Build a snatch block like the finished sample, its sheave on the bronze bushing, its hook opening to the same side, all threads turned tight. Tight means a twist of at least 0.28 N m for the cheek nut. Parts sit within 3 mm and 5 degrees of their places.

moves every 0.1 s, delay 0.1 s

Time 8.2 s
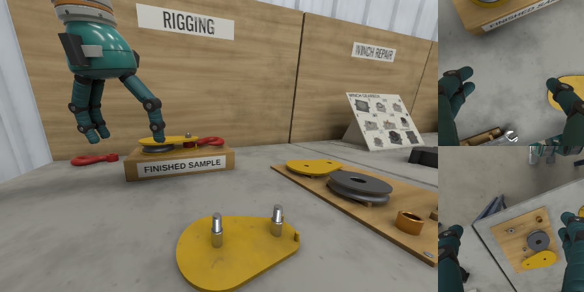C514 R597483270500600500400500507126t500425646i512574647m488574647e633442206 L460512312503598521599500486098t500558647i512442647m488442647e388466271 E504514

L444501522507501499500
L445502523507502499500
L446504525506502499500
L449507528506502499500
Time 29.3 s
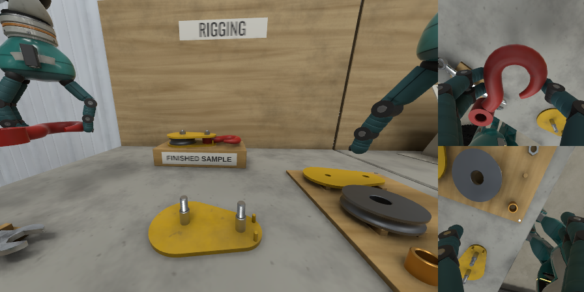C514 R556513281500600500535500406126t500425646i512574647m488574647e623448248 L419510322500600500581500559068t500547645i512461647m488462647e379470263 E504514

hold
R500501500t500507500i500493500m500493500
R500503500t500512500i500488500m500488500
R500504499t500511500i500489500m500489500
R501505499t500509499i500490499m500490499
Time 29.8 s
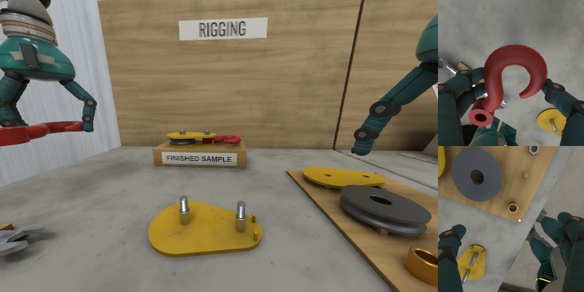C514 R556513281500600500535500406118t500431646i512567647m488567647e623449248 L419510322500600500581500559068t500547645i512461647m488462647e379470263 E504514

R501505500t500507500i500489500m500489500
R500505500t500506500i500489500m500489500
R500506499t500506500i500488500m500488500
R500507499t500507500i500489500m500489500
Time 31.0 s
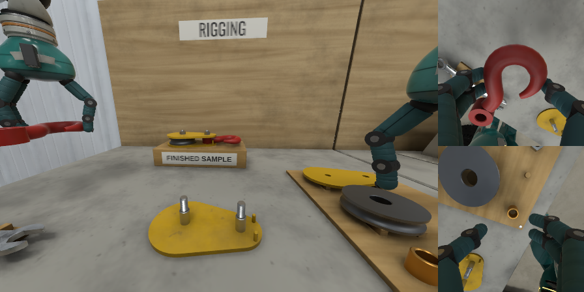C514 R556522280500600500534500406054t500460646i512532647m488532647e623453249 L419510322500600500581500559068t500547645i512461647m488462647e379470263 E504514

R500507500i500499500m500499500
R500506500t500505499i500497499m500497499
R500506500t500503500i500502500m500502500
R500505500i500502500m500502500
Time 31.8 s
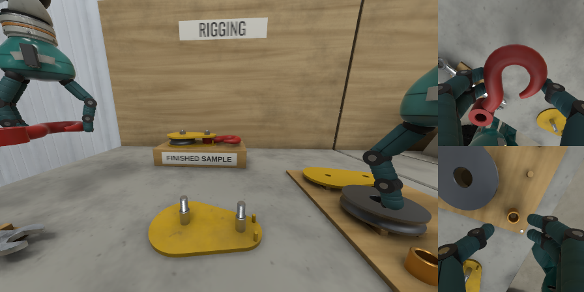C514 R556527280500600500534500406044t500469645i512529646m488529646e623455250 L419510322500600500581500559068t500547645i512461647m488462647e379470263 E504514

hold
hold
hold
R500512498
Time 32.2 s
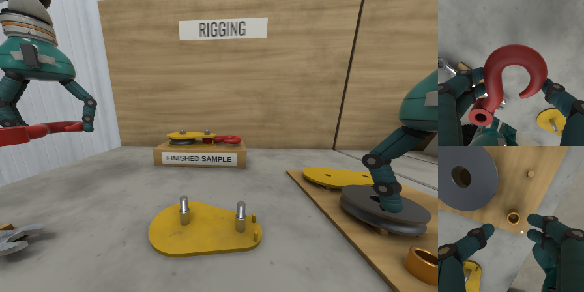C514 R556528280500600500534500406044t500469645i512530646m488530646e623456251 L419510322500600500581500559068t500547645i512461647m488462647e379470263 E504514

R500524497
R500527498
R500523499t500504500i500496500m500496500
R500514500t500511500i500488500m500488500e498504503
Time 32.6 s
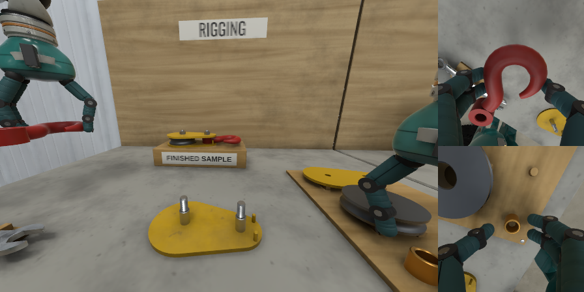C514 R556537280500600500534500406044t500469645i512530646m488530646e623460252 L419510322500600500581500559068t500547645i512461647m488462647e379470263 E504514

Rt500511500
Rt500511500i500488500m500488500
Rt500509500
Rt500505499i500496499m500496499
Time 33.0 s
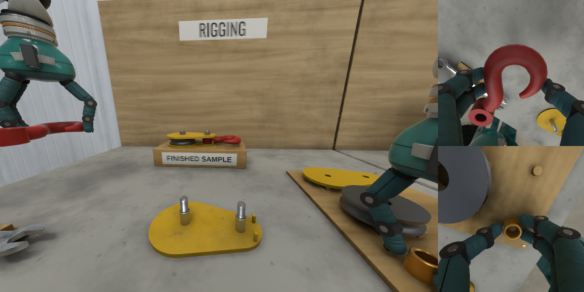C514 R556540280500600500534500406019t500481645i512517647m488517647e622461253 L419510322500600500581500559068t500547645i512461647m488462647e379470263 E504514

Rt500510496i500492497m500492497
Rt500517492i500487494m500486494
Rt500517492i500487495m500486494
R500499500t500517492i500486495m500485494
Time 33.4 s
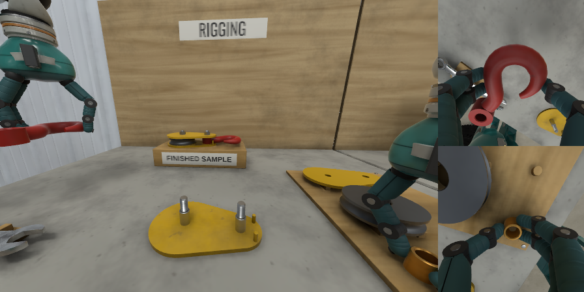C514 R556540280500600500534500406014t500484645i512515646m488516646e622461253 L419510322500600500581500559068t500547645i512461647m488462647e379470263 E504514

R500495500
R499482500
R496470500500497500500
R487467503500481500500
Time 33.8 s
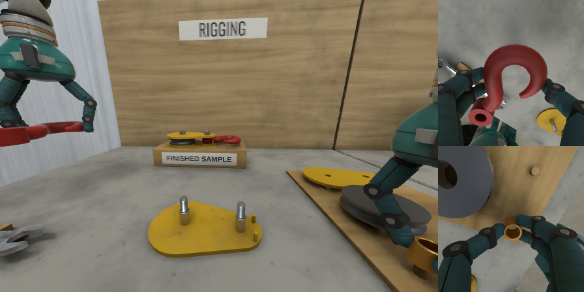C514 R555534280500600500535500406014t500484644i512514646m488516646e622459252 L419510322500600500581500559068t500547645i512461647m488462647e379470263 E504514

R477470507500463500500
R466479510500454500500e475493526
R456488513500452500500e466497534
R450495515500452500500e458503538
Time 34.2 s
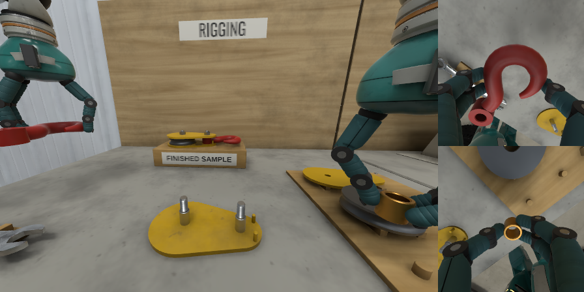C514 R544523283500600500579500438014t500484644i512514646m488516646e616455258 L419510322500600500581500559068t500547645i512461647m488462647e379470263 E504514

R447498516500452500500e454506536
R446499516500452500500e451507532
R446499515500452501500e450507527
R446500515500452501500e449508523
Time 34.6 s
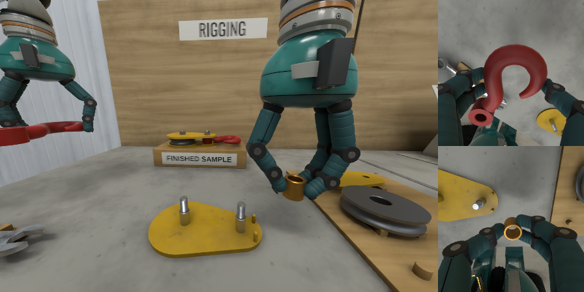C514 R520523290500600500600500506014t500484644i512514646m488516646e596457274 L419510322500600500581500559068t500547645i512461647m488462647e379470263 E504514

R446500516500452501500e449508519
R447499516500452501500e448507514
R450501514500454501500
R461505511501463501500
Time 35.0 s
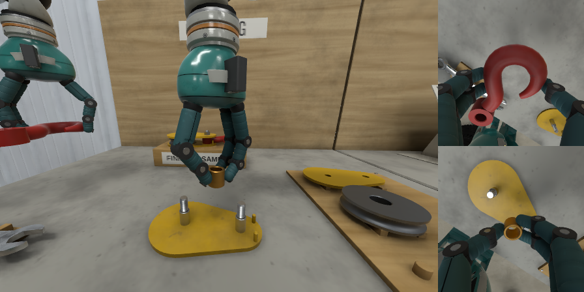C514 R497522297500600499570500571014t500484644i512514646m488516646e573460282 L419510322500600500581500559068t500547645i512461647m488462647e379470263 E504514

R476510507501474501500
R489507503501486501500
hold
R501500500
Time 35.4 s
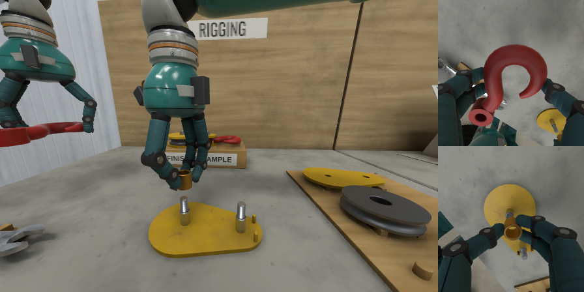C514 R487525300500600500544500590014t500484644i512514646m488516646e560464284 L419511322500600500581500559068t500547645i512461647m488462647e379470263 E504514

hold
hold
R499502499
R499504498
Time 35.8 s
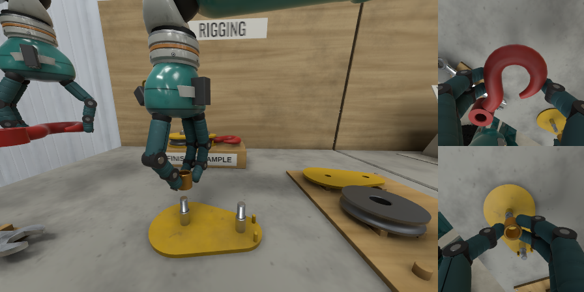C514 R488526300499600500544500590014t500484644i512514646m488516646e561464284 L419510322500600500581500559068t500547645i512461647m488462647e379470263 E504514

R499505497
R499505498
R499505498
R500505499
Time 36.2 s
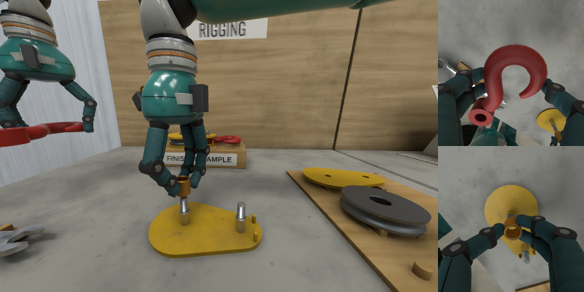C514 R487528299499600500544500590014t500484644i512514646m488516646e560465284 L419510322500600500581500559068t500547645i512461647m488462647e379470263 E504514

R500506500
R500506500
R500505500
R500505499
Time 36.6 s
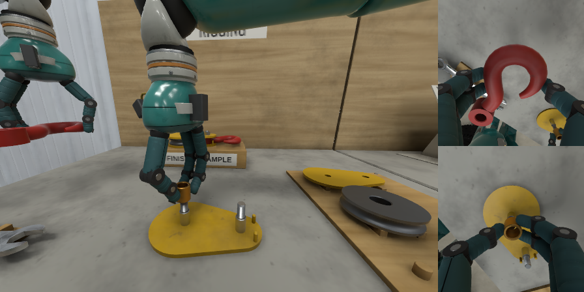C514 R487530299499600500544500590014t500484644i512514646m488516646e560466284 L419510322500600500581500559068t500547645i512461647m488462647e379470263 E504514

R500505499
R500506500
R501506500
R501505500
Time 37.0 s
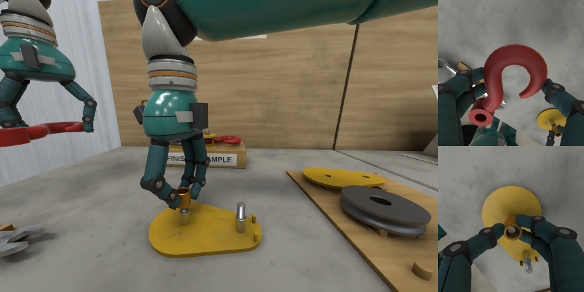C514 R487532299499600500544500590014t500484644i512514646m488516646e560467284 L419510322500600500581500559068t500547645i512461647m488462647e379470263 E504514

R500505500
R500505500
R500506500
R500506500
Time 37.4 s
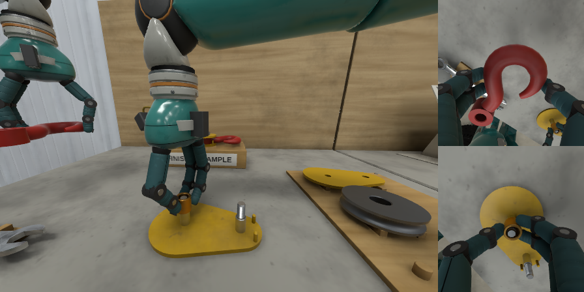C514 R487535299499600500544500590014t500484644i512514646m488516646e560469284 L419510322500600500581500559068t500547645i512461647m488462647e379470263 E504514

R500506500
R500506500
R500506500
R500506501
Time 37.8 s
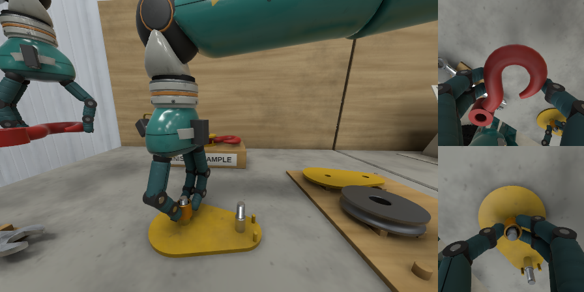C514 R487538299500600500544500590014t500484644i512514646m488516646e560470285 L419510322500600500581500559068t500547645i512461647m488462647e379470263 E504514

R500505501
R500505501
R500505500
R500504500
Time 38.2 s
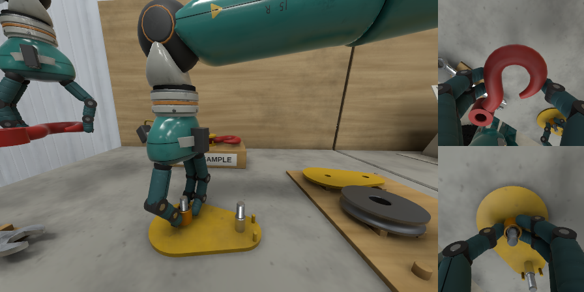C514 R487540299499600500544500590014t500484644i512514646m488516646e560472285 L419510322500600500581500559068t500547645i512461647m488462647e379470263 E504514

hold
hold
R500500500
hold
hold
hold
R500500500
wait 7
Rt500514495i500489496m500487496
Rt500506498i500495498m500495498
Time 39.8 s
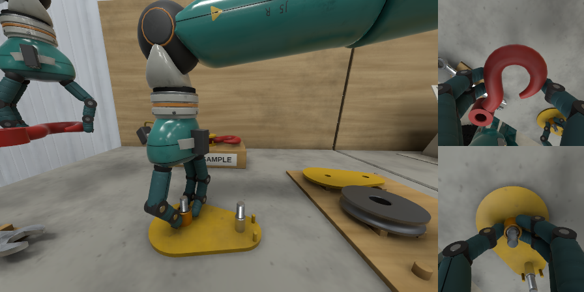C514 R487541299499600500544500590014t500484644i512514646m488516646e560472285 L419510322500600500581500559068t500547645i512461647m488462647e379470263 E504514

Rt500499500i500501500m500501500
Rt500498500i500502500m500502500
Rt500498500i500503500m500503500
Rt500497500i500504500m500504500
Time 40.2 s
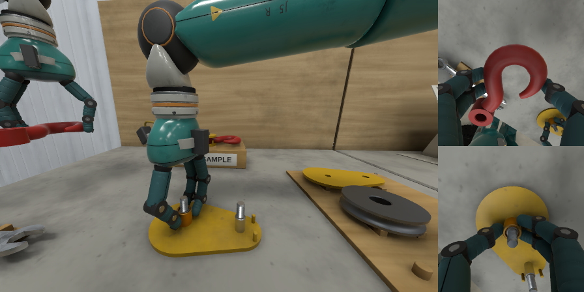C514 R487540299499600500544500590018t500481645i512516646m488517646e560472285 L419510322500600500581500559068t500547645i512461647m488462647e379470263 E504514

Rt500493500i500509500m500507500
Rt500494500
hold
hold
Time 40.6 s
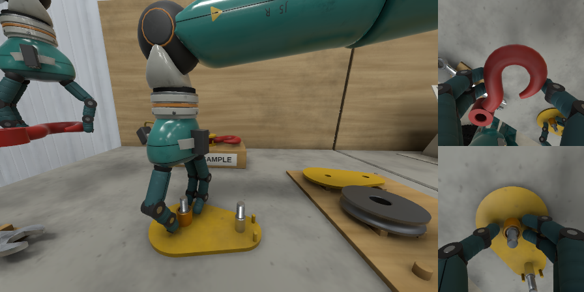C514 R487541299499600500544500590031t500475645i512524646m488524646e560472285 L419510322500600500581500559068t500547645i512461647m488462647e379470263 E504514

Rt500499500
R500495500
R500489500
R502481500
R504476500t500497500i500503500m500504500
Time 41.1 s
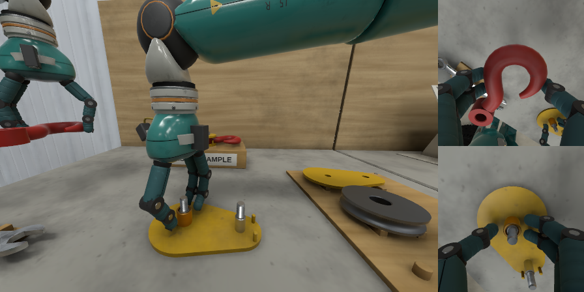C514 R487538299499600500544500590034t500474645i512525646m488525646e560471285 L419510322500600500581500559068t500547645i512461647m488462647e379470263 E504514

R511475500500502500500t500488500i500511500m500512500
R519476500500504499500t500480500i500519500m500520500
R526482501499505500500t500475500i500525500m500525500
R531489501499505500500t500473500i500528500m500527500 Li500521497m500520495
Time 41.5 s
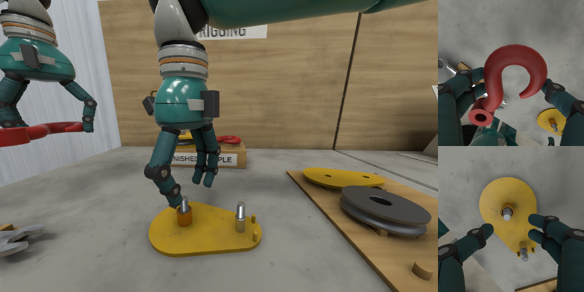C514 R492528299500600501547500589053t500464645i512534646m488534647e565465284 L419510322500600500581500559068t500547645i512461647m488462647e379470263 E504514

R533495501500504500500t500475500i500527500m500526500
R533497501500503500500m500518500
R533499501500503500500t500490500
R534499501500504499500t500495500
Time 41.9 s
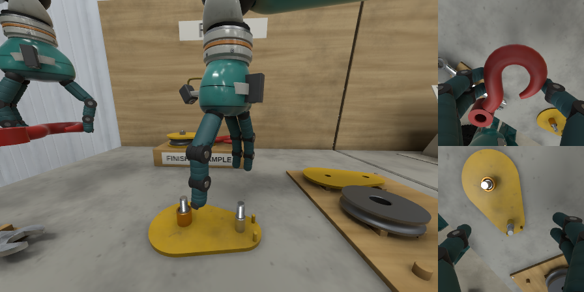C514 R505525300499600500552500585114t500434646i512566647m488565647e578463282 L419510322500600500581500559068t500547645i512461647m488462647e379470263 E504514

R534499501500504499500m500501500
R534499501499503500500t500499500i500501500
R534500500499503500500
R534500500500503500500t500501500
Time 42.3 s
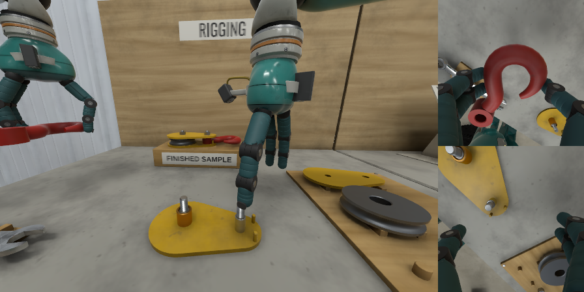C514 R518524300500600500556500583122t500429646i512568647m488569647e591463277 L419510322500600500581500559068t500547645i512461647m488462647e379470263 E504514

R533499501500504500500
R533499501500504499500e524495484
R534500501500503499500e524495483
R534499501500503500500
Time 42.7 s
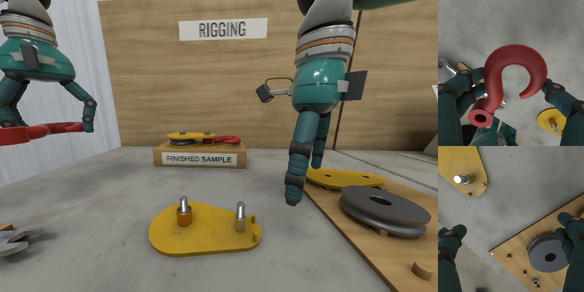C514 R535524300500600500561500579122t500430646i512569647m488569647e603462271 L419511322500600500581500559068t500547645i512461647m488462647e379470263 E504514

R534500501500503500500
R533499501500503500500
R533499500500504500500
R534499500500504500500
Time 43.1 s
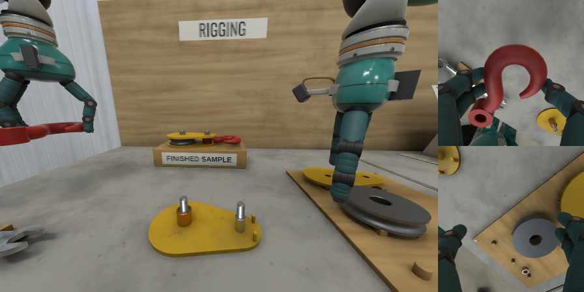C514 R548524301500600500564500577122t500430646i512569647m488569647e614461262 L419511322500600500581500559068t500547645i512461647m488462647e379470263 E504514

R532500500500503499500
R529502501500503499500
R521505501500503500500
R513508500
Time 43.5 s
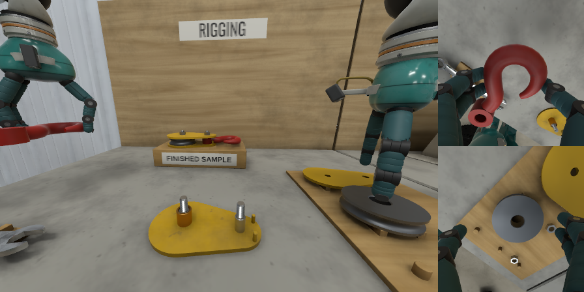C514 R563524301500600500568500573122t500430646i512569647m488569647e621461254 L419510322500600500581500559068t500547645i512461647m488462647e379470263 E504514

R506507500
hold
hold
hold
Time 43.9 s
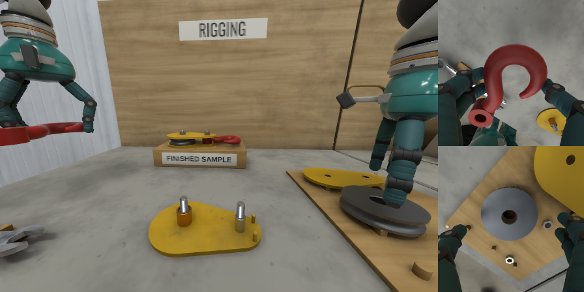C514 R567527302500600500569500572122t500430646i512569647m488569647e623462252 L419511322500600500581500559068t500547645i512461647m488462647e379470263 E504514

R498511499
R497522499e498506504
R498526500
R500522501t500504500i500496500m500496500
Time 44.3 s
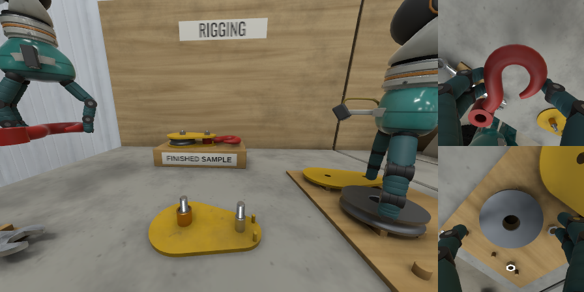C514 R566533301500600500569500572122t500430646i512569647m488569647e622464253 L419511322500600500581500559068t500547645i512461647m488462647e379470263 E504514

R500513500t500512500i500488500m500489500
R500504499m500489500
Rt500509500i500489500m500489500
Rt500505500i500489500m500489500
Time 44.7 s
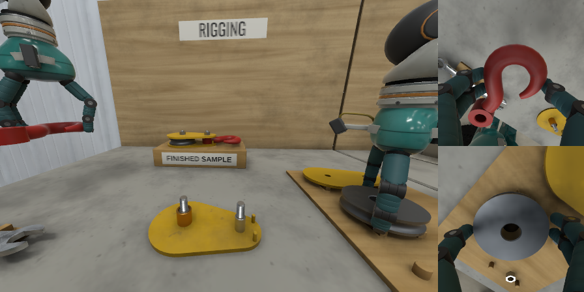C514 R566537301500600500569500572100t500441646i512558647m488559647e622466254 L419510322500600500581500559068t500547645i512461647m488462647e379470263 E504514

Rt500504500i500488500m500489500
Rt500505500i500489500m500496500
Rt500501500i500497500
Rt500511501i500490500m500490500
Rt500523500i500481500m500481500
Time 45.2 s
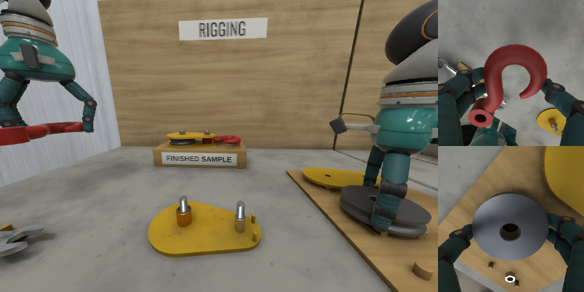C514 R566537302499600500569500572091t500444646i512552647m488552647e622466254 L419510322500600500581500559068t500547645i512461647m488462647e379470263 E504514

Rt500527499i500477499m500478499
R500499499t500527499i500473498m500474498
R499495499t500529497m500474498
R497483499
R492470500t500530497i500475498
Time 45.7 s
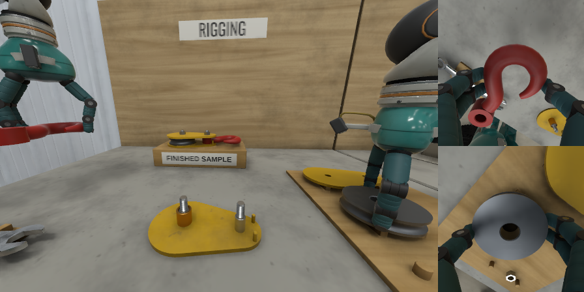C514 R565537301499600500569501572088t500445646i512550647m488550647e622466254 L419510322500600500581500559068t500547645i512461647m488462647e379470263 E504514

R476466501500497500500
R458469500500494500500
R447480500500493500500
R443490500500494500500e463497532
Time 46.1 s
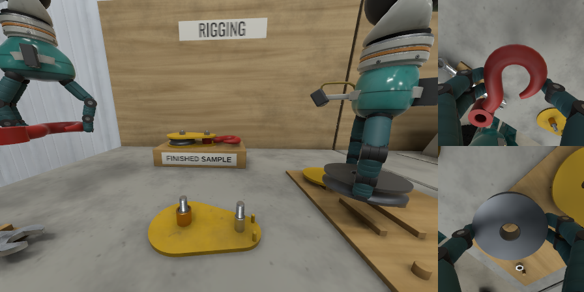C514 R553524301499600500565500576088t500445646i512550647m488550647e617462259 L419510322500600500581500559068t500547645i512461647m488462647e379470263 E504514

R442497499500494500500e459499532
R442497499500494500500e456500530
R443498498500494500500e455501527
R442496499500494500500e452500523
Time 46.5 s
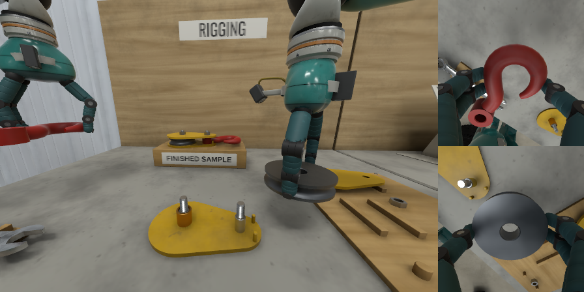C514 R528524301500600500558500582088t500445646i512550647m488550647e600462273 L419510322500600500581500559068t500547645i512461647m488462647e379470263 E504514

R443496499500494500500e451500519
R443497498501494501500e449500515
R443499498500494501500e448501512
R446499499500494501500e449501508
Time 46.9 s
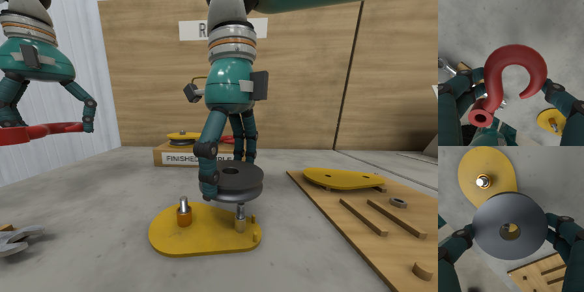C514 R502524300500600500550500587088t500445646i512550647m488550647e577463282 L419511322500600500581500559068t500547645i512461647m488462647e379470263 E504514

R458505498500495500500e460504505
R473509499501496500500e474506502
R488507499e488505501
R497500500e498500500
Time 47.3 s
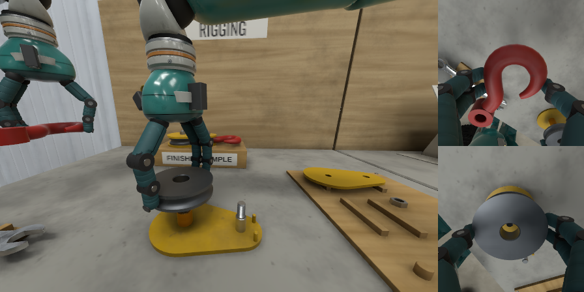C514 R486528300501600500544500590088t500445646i512550647m488550647e559465284 L419510322500600500581500559068t500547645i512461647m488462647e379470263 E504514

Re501499500
hold
hold
R502499499
R503501498
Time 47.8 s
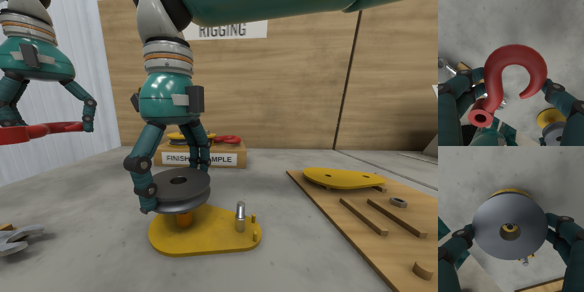C514 R486528300500600500544500590088t500445646i512550647m488550647e559465284 L419510322500600500581500559068t500547645i512461647m488462647e379470263 E504514

R503501498
R503501498
R503502498
R502502498
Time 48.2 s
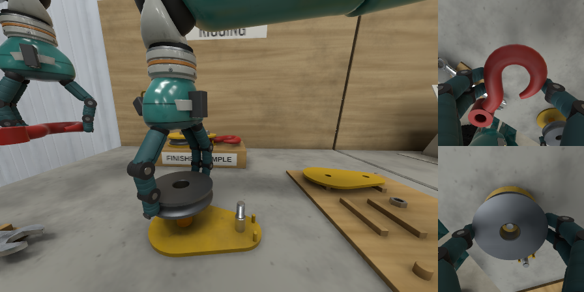C514 R487529300500600500544500590088t500445646i512550647m488550647e560466284 L419510322500600500581500559068t500547645i512461647m488462647e379470263 E504514

R501502499
R500503499
R500503499
R500502500
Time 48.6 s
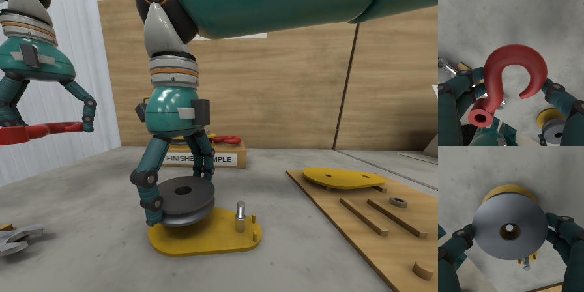C514 R487532299500600500544500590088t500445646i512550647m488550647e560468284 L419510322500600500581500559068t500547645i512461647m488462647e379470263 E504514

R500502500
R500503499
R500503499
R500502499
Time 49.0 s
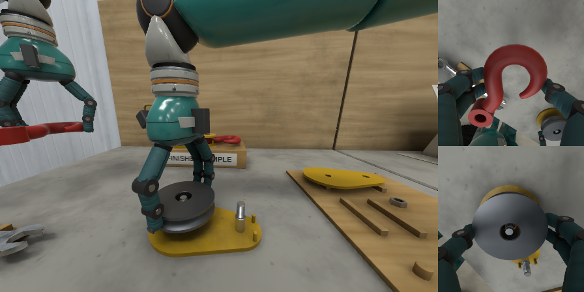C514 R487535300500600500544500590088t500445646i512550647m488550647e560469284 L419510322500600500581500559068t500547645i512461647m488462647e379470263 E504514

R500502500
R500503500
R501503499
R501502499
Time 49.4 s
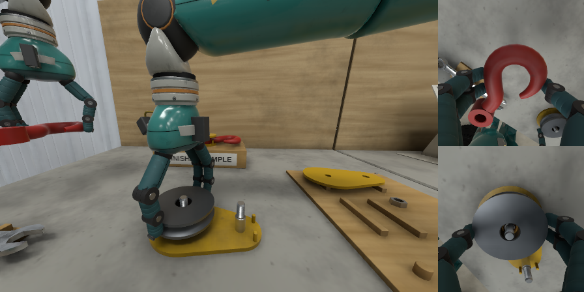C514 R487537300500600500544500590088t500445646i512550647m488550647e560470285 L419510322500600500581500559068t500547645i512461647m488462647e379470263 E504514

R500502500
R500502500
R500503499
R500502499
